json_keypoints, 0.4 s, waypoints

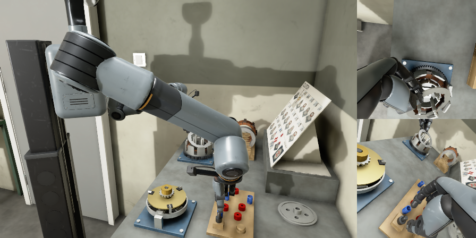R 438 -432 93, 0 0 -100, 40 92 0, 13, tips 17 26 124, 25 67 125, 6 43 75, -13 40 67. L 520 95 120, 23 -83 -50, 10 -49 86, 0, tips 17 -41 122, 24 -53 125, 6 -53 123, -13 -42 57. Base. Camera 194 -963 524, 22 93 -30, 97 -23 -1
{"right": {"points": [437.1, -432.0, 213.5, 431.0, -447.2, 93.4, 444.1, -417.0, 93.5], "thumb": [16.9, 25.6, 123.7], "index": [25.3, 66.7, 125.1], "middle": [5.6, 43.3, 74.6], "ring": [-13.1, 40.1, 66.9]}, "left": {"points": [492.5, 194.7, 180.7, 521.2, 89.8, 129.1, 519.3, 99.7, 111.8], "thumb": [16.9, -40.6, 122.3], "index": [24.0, -53.0, 124.6], "middle": [5.6, -52.9, 123.2], "ring": [-13.5, -41.9, 57.0]}, "base": [0.0, 0.0, 0.000]}

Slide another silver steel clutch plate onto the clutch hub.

{"right": {"points": [437.2, -431.8, 213.4, 431.1, -447.1, 93.4, 444.2, -416.8, 93.4], "thumb": [17.2, 25.8, 123.5], "index": [25.8, 66.8, 125.1], "middle": [5.6, 43.3, 74.7], "ring": [-13.5, 40.3, 66.9]}, "left": {"points": [492.0, 197.2, 168.1, 520.9, 92.3, 116.5, 519.0, 102.1, 99.2], "thumb": [17.9, -47.6, 120.3], "index": [24.0, -48.0, 123.6], "middle": [5.6, -49.9, 122.2], "ring": [-13.5, -42.9, 57.0]}, "base": [0.1, 0.0, 0.000]}
